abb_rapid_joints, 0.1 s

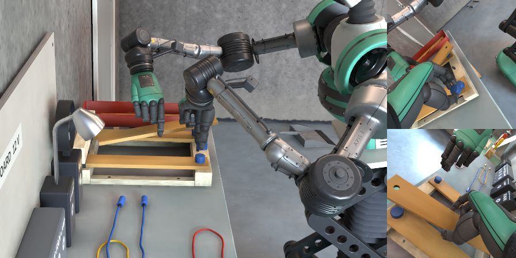R joints 81 7 -54 58 -90 93 123, 548 40 887, -13 -3 -99, -26 97 0, 29, tips 15 16 124, 15 75 125, 6 45 62, -10 42 56, -22 42 51. L joints 48 50 -24 115 93 -92 -39, 439 168 911, 0 1 -100, -6 100 0, 14, tips 15 -33 124, 23 -64 125, 7 -61 125, -10 -43 56, -22 -42 51. Torso joints 184. Base. Camera 473 1411 1464, -1 -92 -39, -100 -1 5
T_ROB_R: MoveAbsJ [81.3,7.4,-53.7,57.8,-89.6,93.2,122.6], vmax, fine, tool0;
T_ROB_R: g_MoveTo 28.9;
T_ROB_R: Set_thumb [15.2,16.3,124.3];
T_ROB_R: Set_index [15.4,75.2,125.2];
T_ROB_R: Set_middle [6.2,45.1,62.3];
T_ROB_R: Set_ring [-9.9,42.0,56.1];
T_ROB_R: Set_little [-22.2,42.3,51.0];
T_ROB_L: MoveAbsJ [48.3,50.1,-23.5,115.2,92.9,-92.1,-39.2], vmax, fine, tool0;
T_ROB_L: g_MoveTo 14.3;
T_ROB_L: Set_thumb [14.8,-33.1,123.7];
T_ROB_L: Set_index [23.1,-63.6,125.1];
T_ROB_L: Set_middle [6.6,-61.4,125.1];
T_ROB_L: Set_ring [-10.4,-42.7,56.1];
T_ROB_L: Set_little [-22.0,-41.6,51.0];
Set_torso [184.0];
Set_base [0.0,0.0,0.0];

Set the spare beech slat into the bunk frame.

T_ROB_R: MoveAbsJ [81.8,5.4,-54.5,53.6,-89.4,92.8,120.7], vmax, fine, tool0;
T_ROB_R: g_MoveTo 13.9;
T_ROB_R: Set_thumb [17.1,39.7,119.4];
T_ROB_R: Set_index [18.0,51.4,119.3];
T_ROB_R: Set_middle [6.3,45.1,62.3];
T_ROB_R: Set_ring [-10.0,42.2,56.0];
T_ROB_R: Set_little [-21.9,42.4,50.8];
T_ROB_L: MoveAbsJ [48.2,50.1,-23.5,115.2,92.9,-92.1,-39.2], vmax, fine, tool0;
T_ROB_L: g_MoveTo 0.6;
T_ROB_L: Set_thumb [16.2,-53.0,116.0];
T_ROB_L: Set_index [21.8,-51.3,120.6];
T_ROB_L: Set_middle [6.6,-53.9,122.0];
T_ROB_L: Set_ring [-10.2,-42.6,55.9];
T_ROB_L: Set_little [-21.6,-41.5,51.2];
Set_base [0.1,0.0,0.0];
